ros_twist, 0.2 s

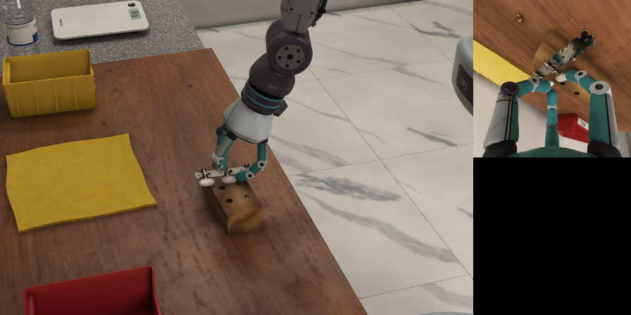R 485 -120 65, 39 -11 -91, -10 98 -16, 18, tips 0 -10 111, 25 14 123, -8 5 111. Camera 735 823 762, -23 -79 -57, -96 28 -1

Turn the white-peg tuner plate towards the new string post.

twist: {linear: {x: 0.023, y: -0.027, z: -0.003}, angular: {x: 0.43, y: -0.13, z: -1.06}}
gripper: {position: 0.018}
thumb: {thumb_x: 0.000, thumb_y: 0.000, thumb_z: 0.000}
index: {index_x: 0.000, index_y: 0.000, index_z: 0.000}
middle: {middle_x: 0.000, middle_y: 0.000, middle_z: 0.000}
